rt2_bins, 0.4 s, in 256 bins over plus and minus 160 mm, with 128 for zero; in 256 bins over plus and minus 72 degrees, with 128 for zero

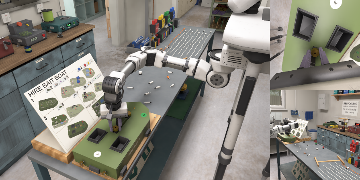R 589 403 103, 0 0 -100, 83 56 0, 27. Base. Camera 163 1028 790, 39 -74 -55, -89 -45 -2

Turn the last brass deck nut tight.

0 131 128 128 128 128 41 201 128 128 128
